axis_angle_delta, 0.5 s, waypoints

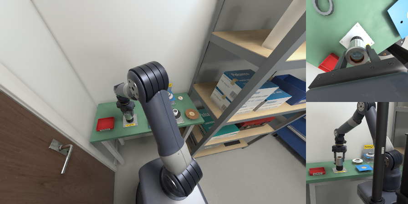R 504 181 92, 0 0 -100, -52 -85 0, 58. Base. Camera 20 132 692, 66 -19 -72, -28 -96 0

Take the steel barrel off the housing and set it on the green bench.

position: 0.0 0.0 0.7; rotation: 0.00 0.00 1.00 38.8; gripper: 4.8
base: 0.0 0.0 0.0
